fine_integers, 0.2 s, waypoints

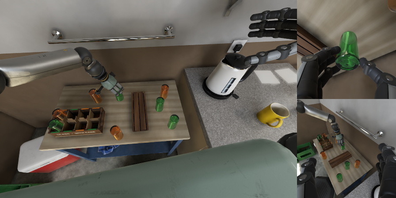R 353 -327 544, 57 69 -44, 79 -61 7, 126, tips 0 -75 145, 23 74 147, 0 74 147, -23 74 147. L 630 97 102, 15 -25 -96, 79 62 -4, 49, tips 0 36 145, 23 -21 147, 0 -31 147, -23 -19 147. Base. Camera 123 -15 711, 54 -10 -83, -19 -98 0
35313,-32739,54411,-20955,-10855,-13540,12610,0,-7535,14507,2303,7366,14673,0,7366,14673,-2303,7367,14673,63001,9661,10214,12534,25988,-2422,4919,0,3587,14478,2303,-2092,14675,0,-3101,14658,-2303,-1924,14659,0,0,0

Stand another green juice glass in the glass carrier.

35319,-32750,54409,-20953,-10849,-13540,12610,0,-7528,14510,2303,7360,14675,0,7360,14675,-2303,7360,14675,62993,9649,10201,12536,25988,-2421,3052,0,1287,13878,2303,-892,14275,0,-2002,14358,-2303,-824,14259,3,0,-2
